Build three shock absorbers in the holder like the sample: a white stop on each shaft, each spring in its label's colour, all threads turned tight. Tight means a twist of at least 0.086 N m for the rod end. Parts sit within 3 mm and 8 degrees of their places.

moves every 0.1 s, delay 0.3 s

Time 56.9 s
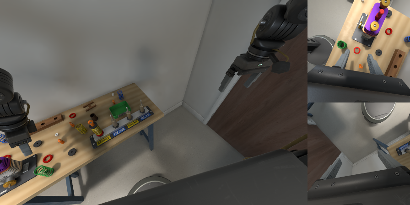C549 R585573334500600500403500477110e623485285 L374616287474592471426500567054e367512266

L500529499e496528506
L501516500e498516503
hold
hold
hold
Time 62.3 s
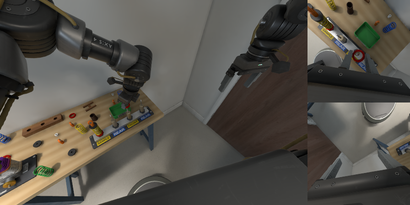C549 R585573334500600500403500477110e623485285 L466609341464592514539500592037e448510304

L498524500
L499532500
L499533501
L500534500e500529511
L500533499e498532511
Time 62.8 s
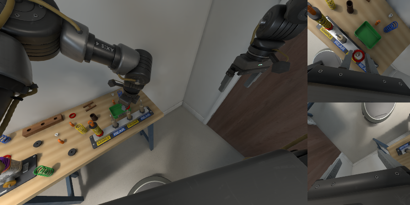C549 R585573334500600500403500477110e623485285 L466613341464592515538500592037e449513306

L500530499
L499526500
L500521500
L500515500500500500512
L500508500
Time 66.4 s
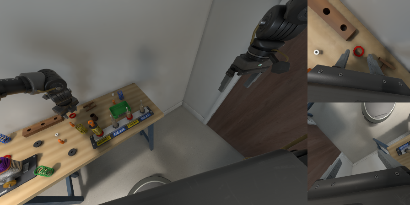C549 R585573334500600500403500477110e623485285 L374639348464592515539500592054e377543291

hold
hold
L498507501
L495514502e499515501
L493517503e497518498
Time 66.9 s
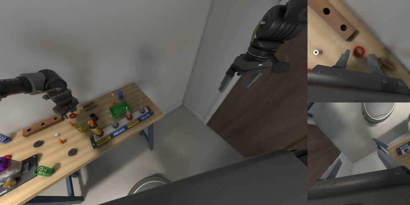C549 R585573334500600500403500477110e623485285 L374639348464592515538500593054e377543291

L494514503e498515499
L496508501e498508498
hold
hold
L501499500500500500460
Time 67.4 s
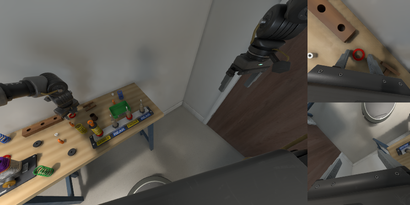C549 R586573334500600500403500477110e623484285 L371644349464592515538500593054e377549291

L500500500500500500460
L500500501500500500460
L500500500500500500460
L500500500500500500490
L500500500500500500490
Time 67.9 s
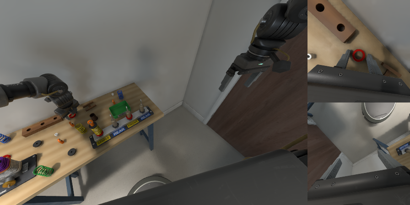C549 R585573334500600500403500477110e622484285 L371644349464592515538500593042e377549291

L500500500500500500490
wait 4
L503486500500501500500
L508473500500502500500
L523465501500504500500
L539468501500506500500
L554473503500509500500
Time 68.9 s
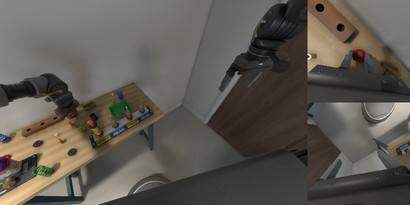C549 R585573334500600500403500477110e623484284 L372643349464592515538500592036e377548291

L563478504500511500500e526478517
L566482504499512500500e534474520
L567482504499512500500e537476520
L567482503500512499500e541476519
L566482503500512499500e542474516
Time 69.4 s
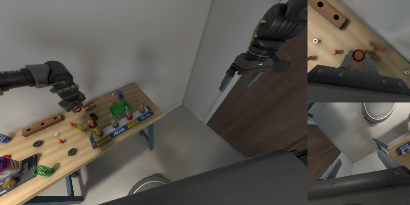C549 R585573334500600500403500477110e623484285 L395628351466592520551500586036e386536296

L565482503500512500500
L567482503500512500500
L568482503500512500500e549480511
L566482503500511500500e552477508
L565482503500511500500e551481506
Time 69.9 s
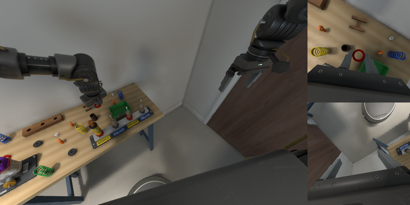C549 R585573334500600500403500477110e622484285 L424620352470592526566500575036e402526303

L566482503500511499500e547488504
L565483503500512499500e547491502
L564483503500512500500
L557487502500510500500
L550491502500509500500
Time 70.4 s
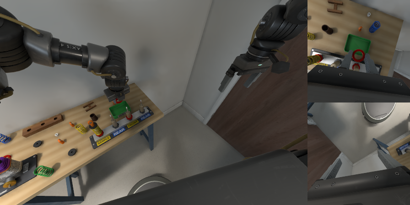C549 R585573334500600500403500477110e622485285 L456612354476592531579500561036e426518308

L534501501500506499500
L520508501500504499500
L507509500
L502505501
L500501500
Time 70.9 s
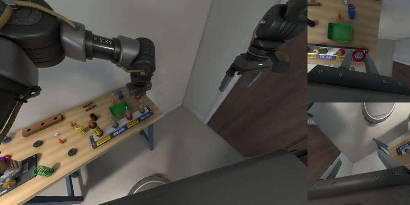C549 R585573334500600500403500477110e622484285 L483607355482592534588500547036e447517308

hold
hold
L500511500
L499523500500500501500
L500532499
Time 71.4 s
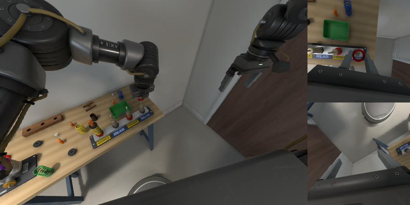C549 R585573334500600500403500477110e622484285 L485609355482592535589500546036e448518308

L500533500
L500534499
L499533499e504521505
L500530499
L500526500e501523505
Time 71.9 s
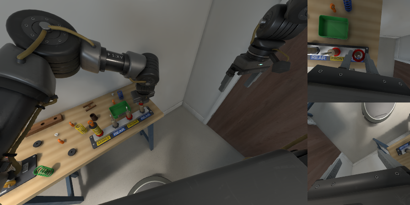C549 R585573334500600500403500477110e622484285 L485619355481592534589501546036e449526310

L500520500e497523505
L499515500500500500512e496519504
L500508500e498508501
Le500502500
L500500499
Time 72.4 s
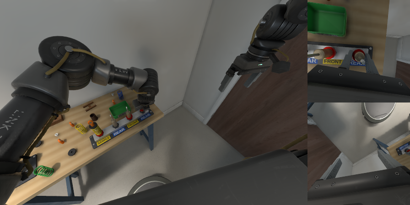C549 R585573334500600500403500477110e622485285 L485634355481592535589501546036e450537313

hold
hold
hold
L500486500
L500469500500500499500
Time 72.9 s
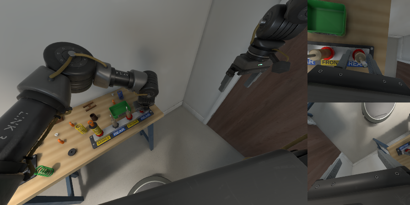C549 R585573334500600500403500477110e622485285 L485635355481592535589501546048e450539313

L500449500
L499441499
L495442498e494451486
L487453496499500500484e489456486
L472471492498500499500e472468489
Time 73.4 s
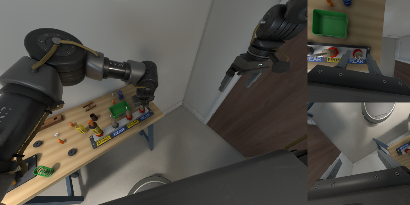C549 R585573334500600500403500477110e622485285 L485622355482592535589500546048e448532312

L458489487496500498500
L445505483495500497500
L439511481494500497500
L435514479494500497500
L436514479494500497500e436505485
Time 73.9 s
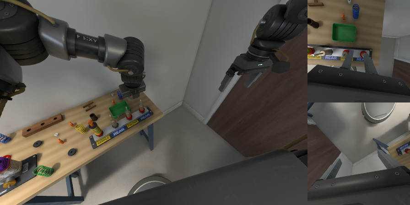C549 R585573334500600500403500477110e622485285 L473606351484593532589500546032e437514307

L436514479494500497500
L437513479494500498500
L436513479494500498500
L436513479494500497500
L436514479494499497500e447511466
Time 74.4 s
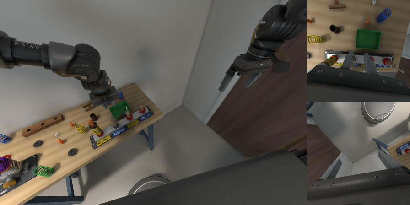C549 R585573334500600500403500477110e622485285 L442613341489597523589499546032e405517301

L436514479494499497500e452510464
L436513479495500498500e457509463
L437512479495500498500e458518463
L436513479494500498500e460523462
L436514479494500497500e467520464
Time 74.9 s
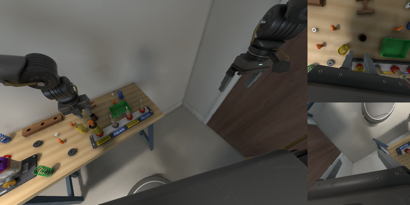C549 R585573334500600500403500477110e623485285 L411619331494599513589499546032e378522286

L436514480494500497500
L440514480495500498500
L451520483496500498500e484521480
L464527488497500499500e489524489
L479530493e495521498
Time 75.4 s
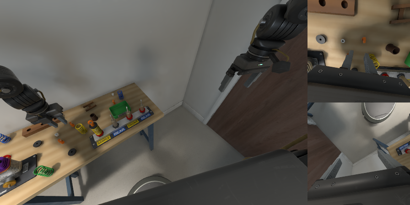C549 R586573334500600500403500477110e623485285 L380626321499600504589499546032e361531268

L490525498e499516503
L498515500
L500506500
L501500500500500500500
hold
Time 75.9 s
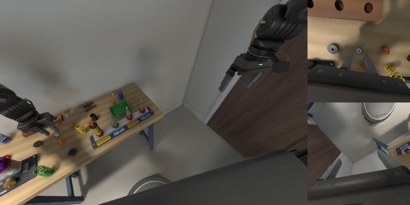C549 R585573334500600500403500477110e623484285 L366639316500600500589500546032e356541263

L500500500
L500505500
L500512500
L501516500e499513501
L500516500e499515501
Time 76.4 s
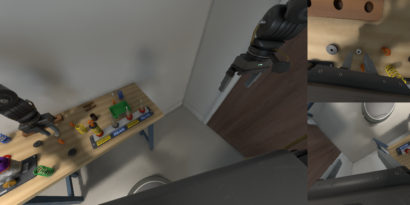C549 R585573334500600500403500477110e623485285 L366639316500600500589500546032e356541263

L500512499e499512500
hold
hold
hold
L500500500500500500468
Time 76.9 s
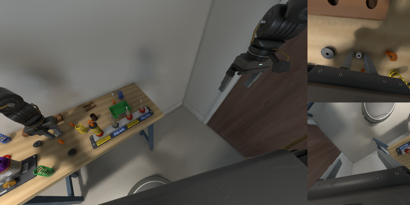C549 R585573334500600500403500477110e623484285 L366645316500600500589500546032e355546264

hold
hold
hold
hold
hold
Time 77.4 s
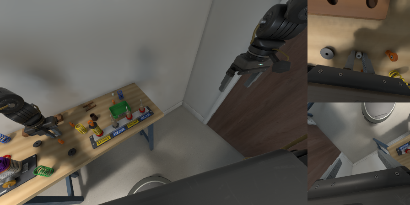C549 R585573334500600500403500477110e623484285 L366645316500600500589500546016e355547264

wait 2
L500486500
L502471500
L509459502
L519458504
L535465509
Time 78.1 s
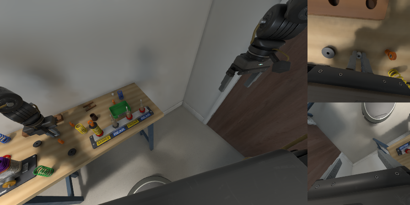C549 R585573334500600500403500477110e623484284 L366642316500600500589500546015e355546263

L549475513
L559482516e522482531
L563484516e528476535
L564485516500500500500e532478537
L564485515
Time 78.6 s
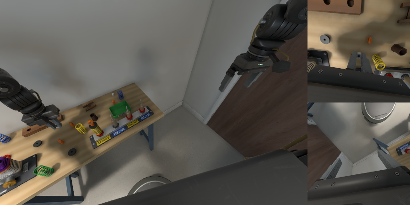C549 R585573334500600500403500477110e623484285 L381626320500600500589500546015e358537266

L563485515
L563486515
L562486516e543485533
L563485516e549478531
L564484516e551479528
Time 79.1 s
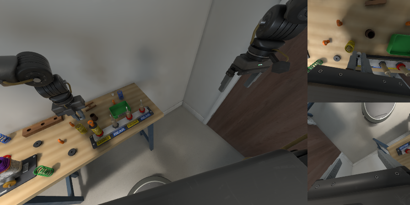C549 R585573334500600500403500477110e622485285 L412619328499600500589500546015e373529283

L563485515e551487526
L562486515e550492523
L559487515
L552489513
L545493511
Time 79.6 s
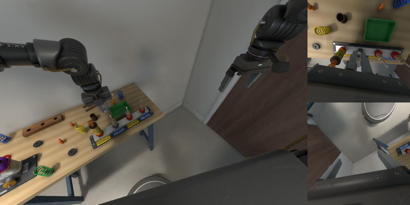C549 R585573334500600500403500477110e622484285 L443611335500600500589500546015e396521298

L532500508
L520506505
L509507502
L502503501
hold
